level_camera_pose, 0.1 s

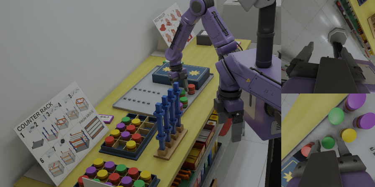R 121 980 1711, 13 97 -22, -88 1 -48, 55. L 210 688 935, 0 100 0, -21 0 98, 94. Base. Camera 1035, -5 49 87, 99 11 0
R530745678513597478412501452055 L553672484500600500479500598094 B500500500

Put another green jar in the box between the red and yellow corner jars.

R530746678513597478412500452055
